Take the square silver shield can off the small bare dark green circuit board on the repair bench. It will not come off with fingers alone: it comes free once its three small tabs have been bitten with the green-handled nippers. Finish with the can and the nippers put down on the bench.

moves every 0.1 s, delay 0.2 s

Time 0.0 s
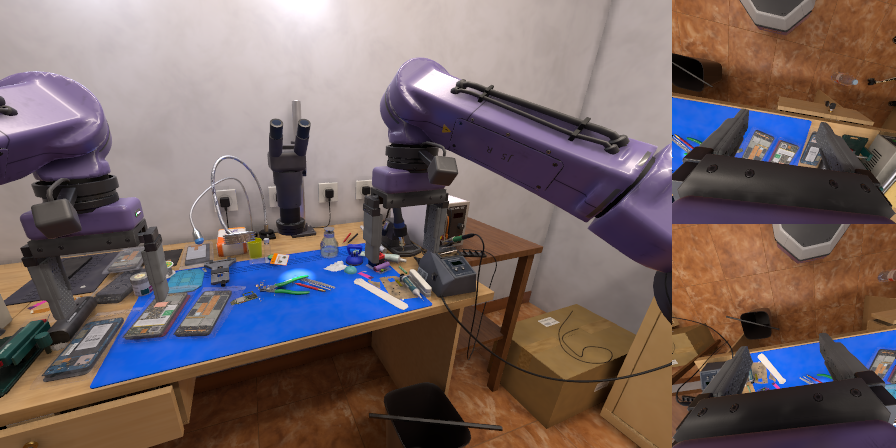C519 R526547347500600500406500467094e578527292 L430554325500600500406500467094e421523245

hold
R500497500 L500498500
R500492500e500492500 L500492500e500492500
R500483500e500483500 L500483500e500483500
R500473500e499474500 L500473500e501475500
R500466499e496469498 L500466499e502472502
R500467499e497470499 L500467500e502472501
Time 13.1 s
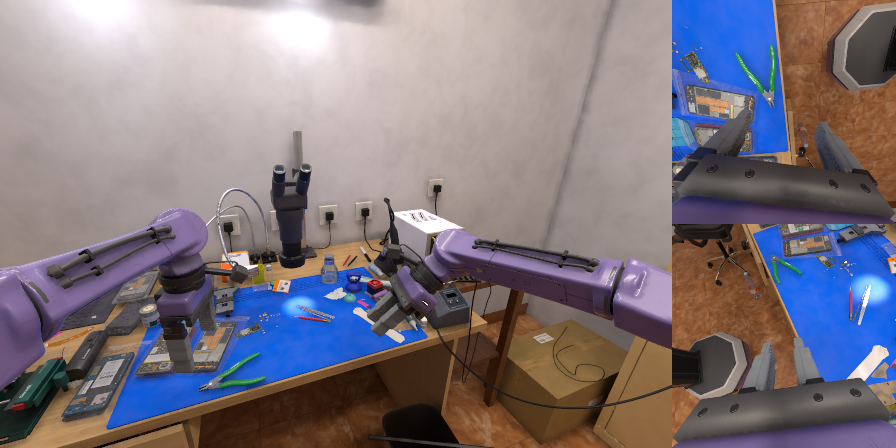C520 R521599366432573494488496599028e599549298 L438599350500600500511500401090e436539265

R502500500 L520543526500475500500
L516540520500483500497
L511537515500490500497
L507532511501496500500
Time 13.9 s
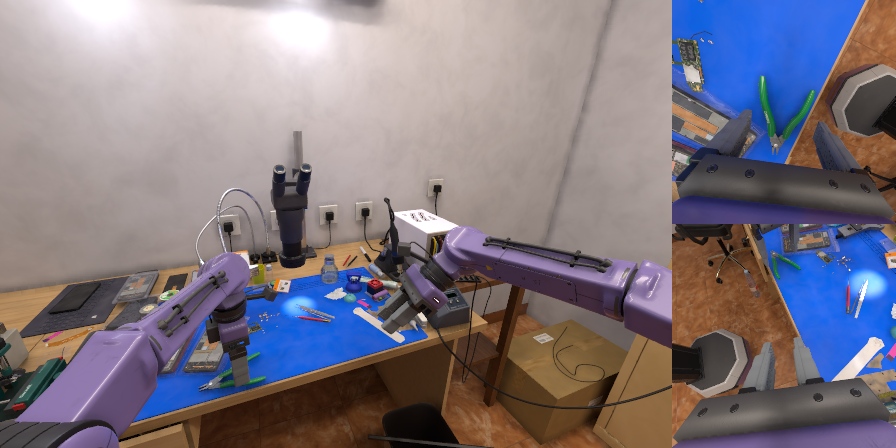C520 R525598367432573494488497599028e601550296 L447624363500600500548500412087e443564279

R500500500
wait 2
L500502500
L500504500500500500496
L500507500500501500500
L500510500500501500497
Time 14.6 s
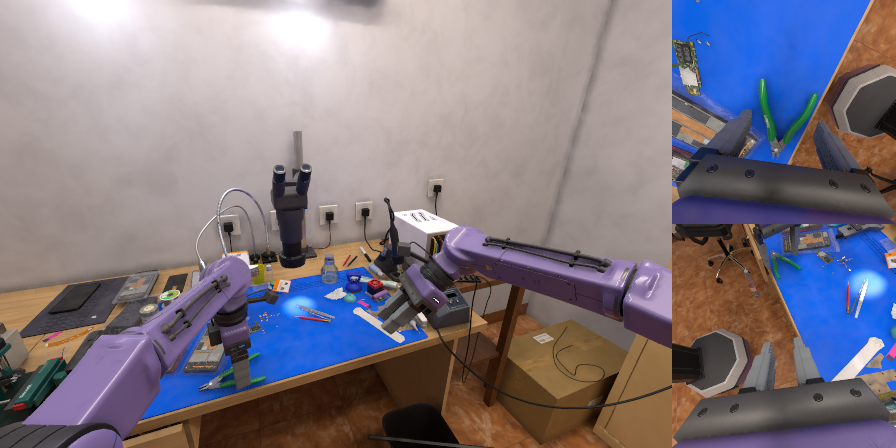C520 R525598367432573494488497599028e601550296 L448625363500600500548500412087e443566280

L500510500
L500510500
L499508500
L499506500
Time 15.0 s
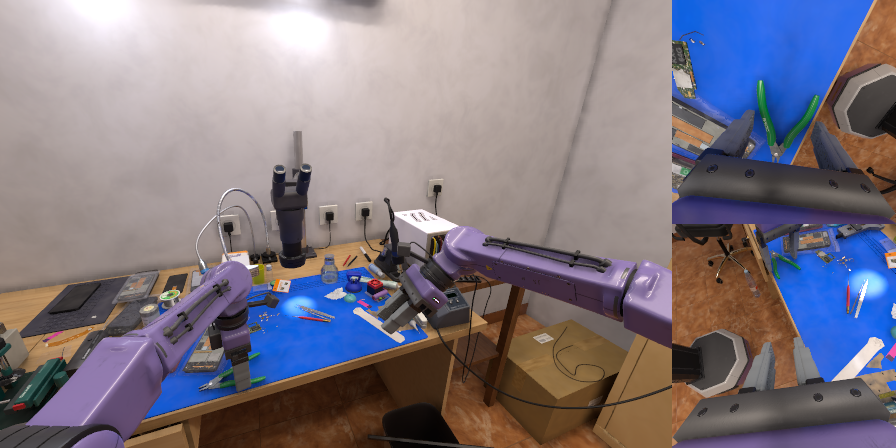C520 R525598367432573494488497599028e601550297 L448628363500600500547500412080e443567280

hold
hold
hold
L500500500500500500482
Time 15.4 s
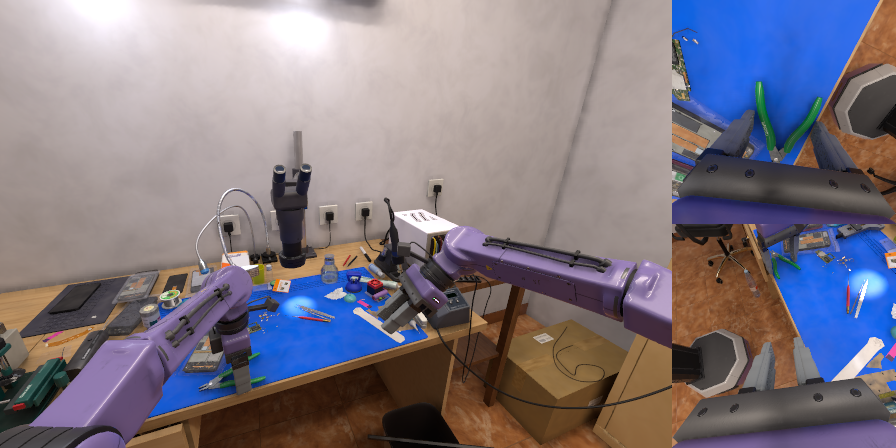C520 R525598367432573494488497599028e601550297 L448630364500600500547500412080e443567280

hold
hold
hold
L500500499500500500490
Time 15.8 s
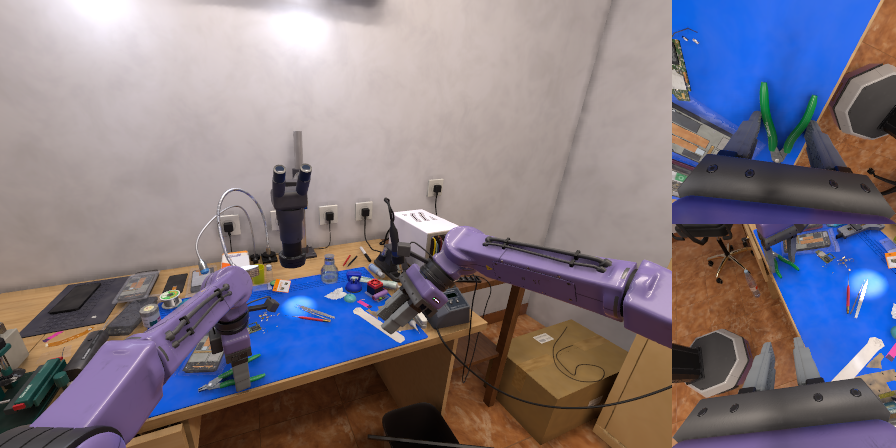C520 R525598367432573494488497599028e601550297 L448630364500600500547500412062e443568280

hold
L500500499500500500497
L500500500
hold
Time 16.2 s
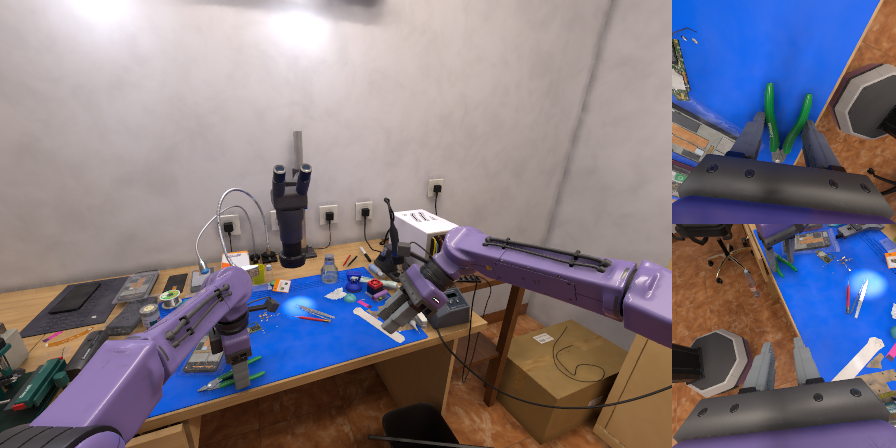C520 R525598367432573494488497599028e601550296 L448630363500600500547500412051e443567280

L500500500500500500490
L500500500500500500490
L500500500500500500490
hold
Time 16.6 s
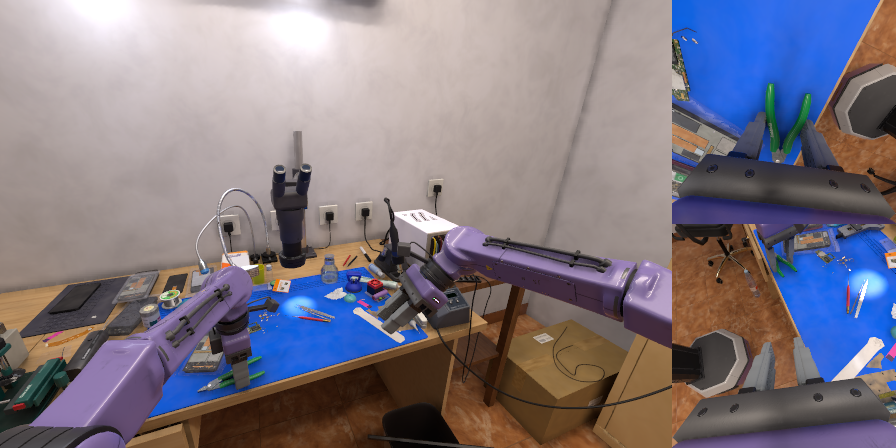C520 R525598367432573494488497599028e601550297 L448630364500600500547500412049e443567280

hold
L500496500
L500492500
L501485501502500498500
L501480502504499495500
L503478504508497488500
L504479507512495482500
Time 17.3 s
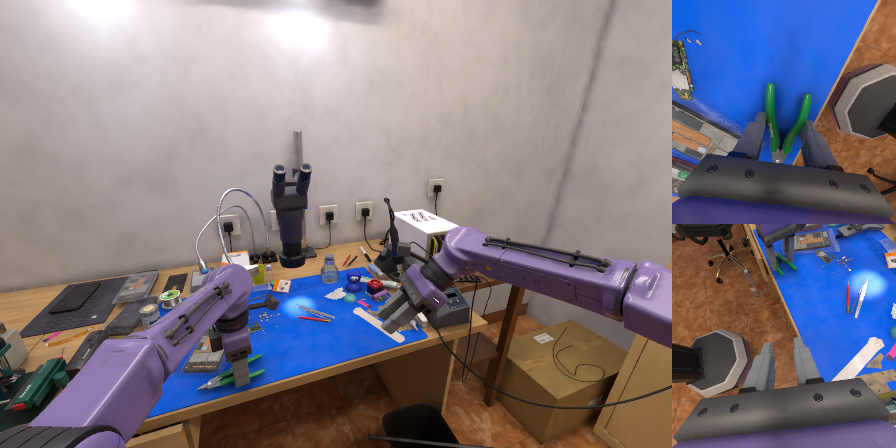C520 R525598367432573494488497599028e601550296 L448628364500600500547500412049e443567280

L505480510515494476500e470463483
L506480511517493473500
L506479512519493471500
L507479512520492471500
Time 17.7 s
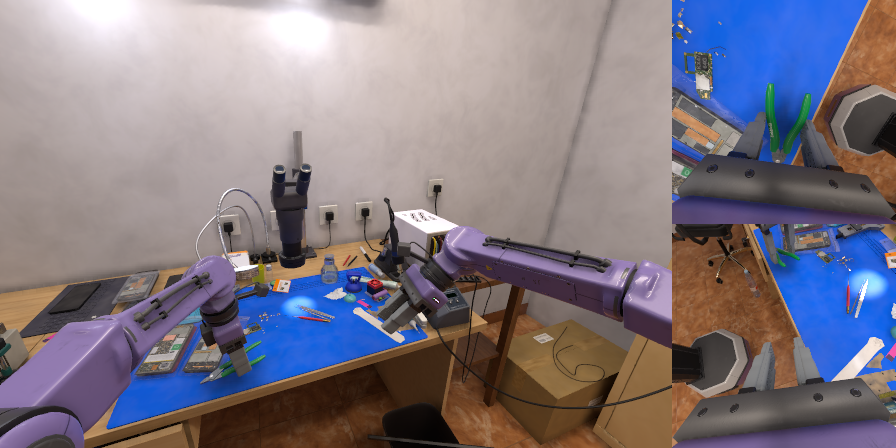C520 R525598367432573494488497599028e601550297 L449622366516598512551502414049e438556276

L506479512520492471500
L505479512520491472500
L503481514520489474500
L502483515520485478500
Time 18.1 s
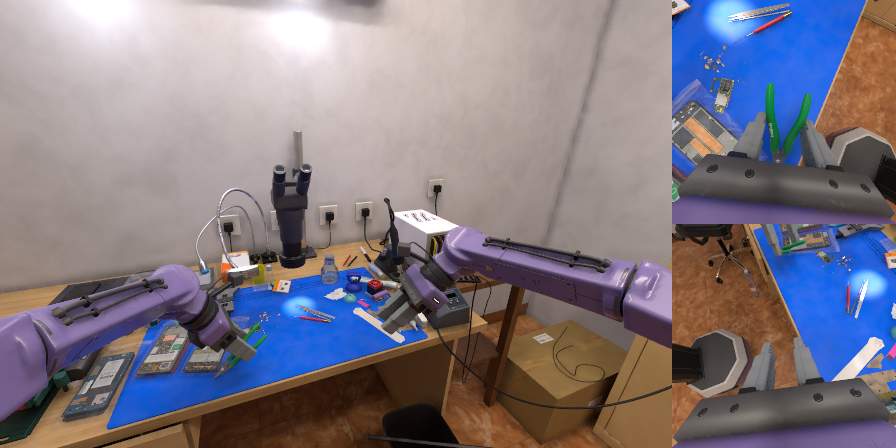C520 R525598367432573494488497599028e601550297 L451615370544583534559502419049e426548270

L500487517520480482500
L499490517520476485500
L498493518519473486500
L497495517519473487500
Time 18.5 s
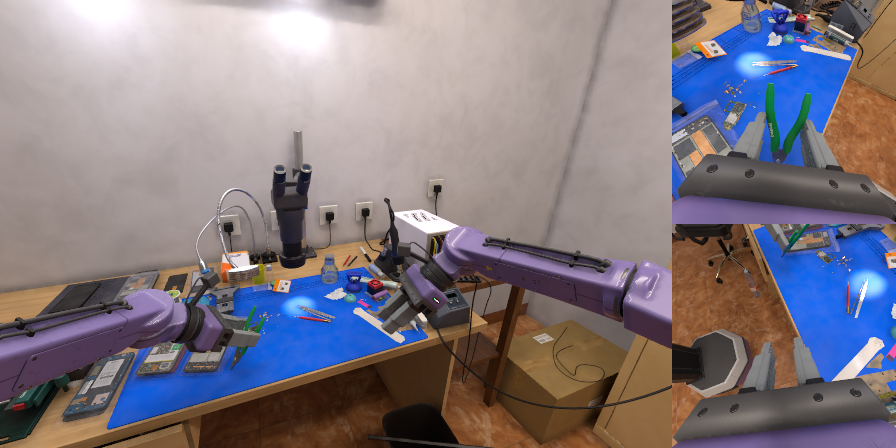C520 R525598367432573494488497599028e601550296 L452610375556559558571502430050e412548264

L495495516518472488500
L492494516518471490500e460587501
L487493516516469492500e479577504
L486494516514467494500e500555511
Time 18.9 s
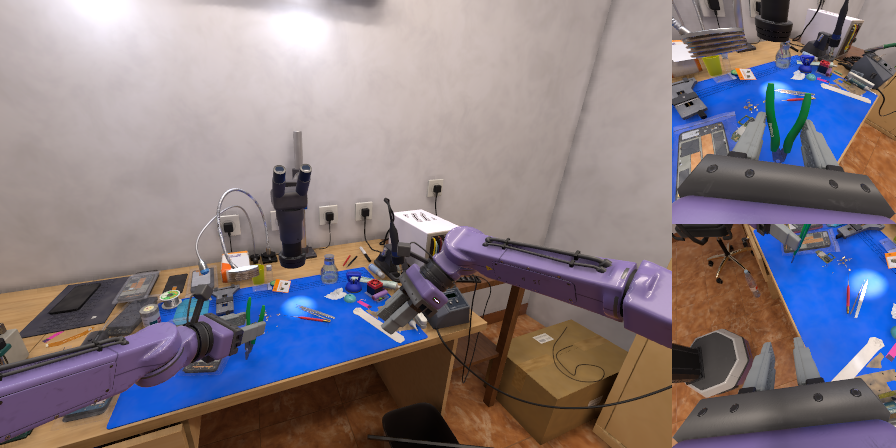C520 R525598367432573494488497599028e601550297 L453608380542536583589503454050e397561262

L488496515512466496500
L492499513510465498500
L493500512508465499500
L493502510507464500504
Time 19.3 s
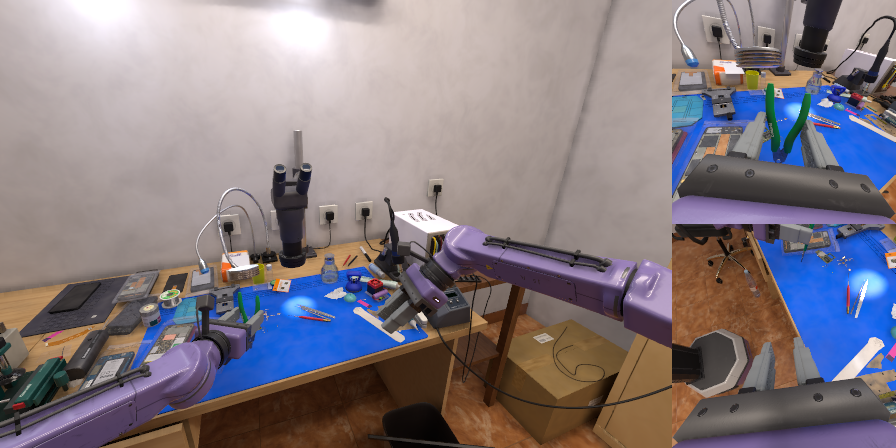C520 R525598367432573494488497599028e601550297 L448606385512520597599501488050e394581264

L493502510507465500500
L494502508507466500500
L495501506506472500500
L497500503504478500511
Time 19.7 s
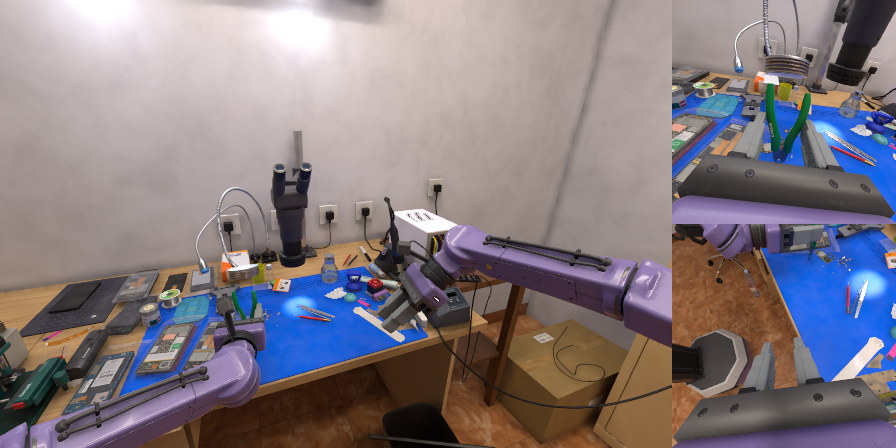C520 R525597367432573494488497599028e601550296 L445606389473512596596500527050e407582274

L499500502503487501500
L500500501502494500497
L500500500501498500500
hold
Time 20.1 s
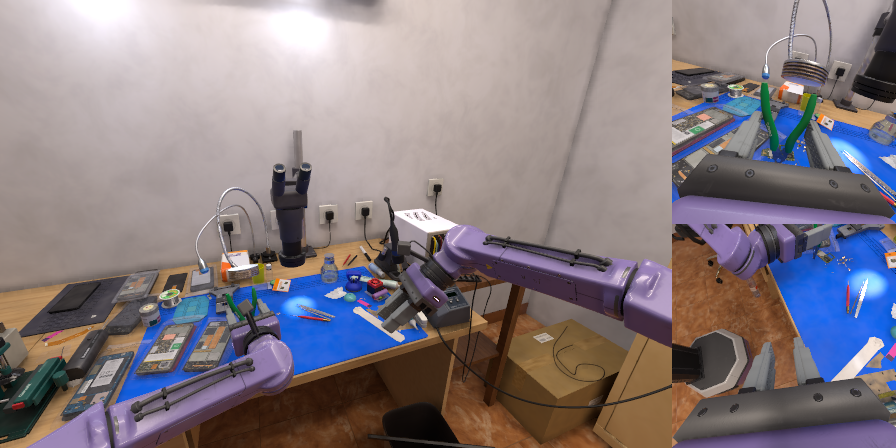C520 R525598367432573494488497599028e601550296 L444606390448508585585498552061e421583280

hold
hold
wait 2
L500500500500500500503
hold
